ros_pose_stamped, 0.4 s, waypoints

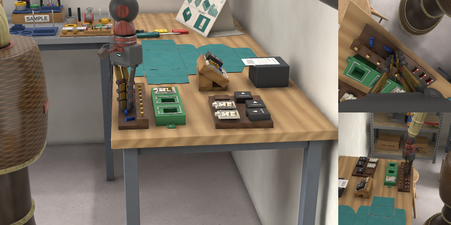R 445 -15 35, 0 0 -100, -72 70 0, 7. Base. Camera 569 -1565 603, 0 93 -36, 100 0 -1
pose: {position: {x: 0.4448, y: -0.0154, z: 0.0348}, orientation: {x: -0.388, y: 0.922, z: -0.001, w: 0.002}}
gripper: {position: 0.0066}
base: {forward: 0.0000, left: 0.0000, turn_left: 0.000}

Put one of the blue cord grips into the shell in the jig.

pose: {position: {x: 0.4489, y: -0.0110, z: 0.0727}, orientation: {x: -0.315, y: 0.949, z: -0.002, w: 0.002}}
gripper: {position: 0.0000}
base: {forward: 0.0001, left: 0.0000, turn_left: 0.000}
